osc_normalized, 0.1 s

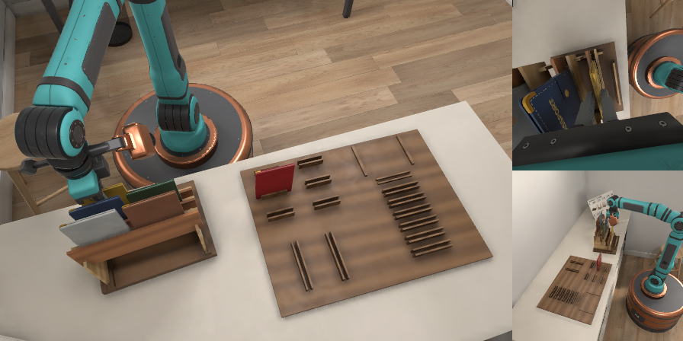R 513 -283 202, 0 0 -100, -99 14 0, 14. Base. Camera 998 -154 930, -45 23 -86, 47 88 -1

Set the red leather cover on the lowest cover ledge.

[0.000, -0.002, 0.043, 0.000, 0.000, 0.000, 0.62, 0.000, 0.000, 0.000]
